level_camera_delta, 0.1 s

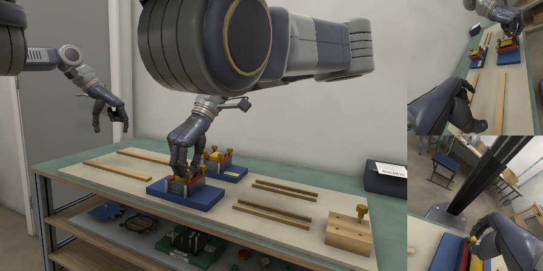R -27 235 602, -1 100 2, -67 1 -74, 13, tips 12 31 125, 23 59 124, 6 59 125, -10 43 56, -22 42 51. L -283 184 821, 0 100 0, -98 0 -21, 46, tips 15 -5 125, 15 -88 126, 7 -43 74, -10 -40 66, -22 -39 60. Base. Camera 329, 1 23 97, 100 -4 0

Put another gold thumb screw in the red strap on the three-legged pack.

R499501498500501500503t501499500i500503500m500503500r500500500l500500500 L499500500500500500499t500500500i500500500m500500499r500500499l500500500 B500500500
